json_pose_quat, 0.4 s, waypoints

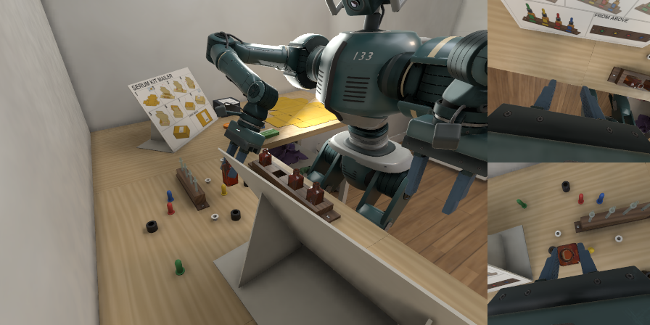R 478 -17 114, 53 1 -85, 2 -100 0, 33. L 292 362 193, 1 0 -100, 0 -100 0, 47. Base. Camera 708 501 454, -41 -77 -49, -87 49 -4
{"right": {"position": [0.478, -0.017, 0.114], "rotation": [0.004, -0.962, -0.011, -0.273], "gripper": 0.033}, "left": {"position": [0.292, 0.362, 0.193], "rotation": [0.001, -1.000, -0.002, -0.004], "gripper": 0.047}, "base": [0.000, 0.000, 0.000]}

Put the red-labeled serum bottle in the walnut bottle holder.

{"right": {"position": [0.339, -0.035, 0.096], "rotation": [0.002, -0.962, -0.001, -0.273], "gripper": 0.024}}
